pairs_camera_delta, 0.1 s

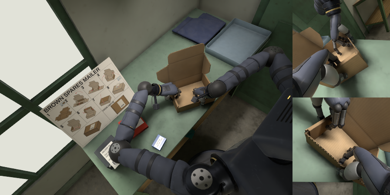R 300 33 963, 23 66 71, -35 -63 70, 37, tips 16 41 123, 22 55 125, 4 129 119, -12 51 121, -28 50 109. L 160 5 985, 35 40 85, -90 40 18, 7, tips 17 -31 124, 19 -51 120, 5 -55 72, -10 -44 56, -22 -41 51. Camera 1712, -14 -50 -86

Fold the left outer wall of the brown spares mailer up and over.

R: position x=+3 y=+5 z=+6 rotation rx=-1.4 ry=+0.8 rz=-0.4 grip=-15 thumb thumb_x=+0 thumb_y=+13 thumb_z=-5 index index_x=-2 index_y=-9 index_z=-3 middle middle_x=+0 middle_y=-7 middle_z=+4 ring ring_x=+1 ring_y=-2 ring_z=-1 little little_x=+0 little_y=+0 little_z=+0 | L: position x=+0 y=+9 z=+18 rotation rx=-1.3 ry=+1.6 rz=-2.0 grip=-7 thumb thumb_x=+4 thumb_y=-43 thumb_z=-24 index index_x=+1 index_y=+13 index_z=-8 middle middle_x=+0 middle_y=+6 middle_z=-4 ring ring_x=+0 ring_y=+2 ring_z=+0 little little_x=+0 little_y=+0 little_z=+0
